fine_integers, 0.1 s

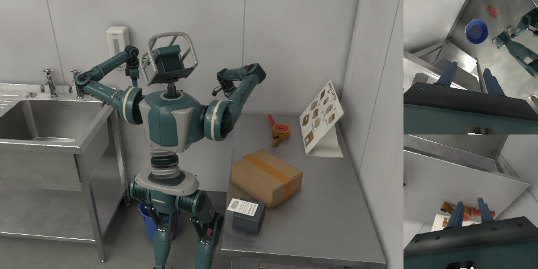R 524 -142 165, 8 -34 -94, 75 64 -17, 33. L 353 400 281, -1 1 -100, -79 -62 1, 61. Base. Camera -1351 -729 1174, 79 34 -52, 38 -92 -2
52358,-14182,16475,11813,26481,-4184,3282,35331,39998,28149,-28228,13779,253,6072,0,0,0

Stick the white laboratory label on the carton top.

49774,-12810,18213,6425,27302,-7125,3281,35314,39999,28153,-28232,13780,245,6072,4,2,3
